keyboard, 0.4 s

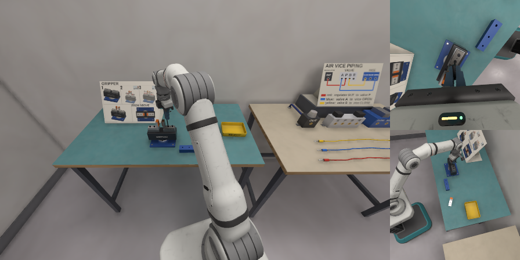R -161 480 658, -1 100 0, 53 0 -85, 4. Base. Head -17 41. Camera 669, 0 66 75, 100 0 0

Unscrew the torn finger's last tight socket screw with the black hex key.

> s2 e46 x4
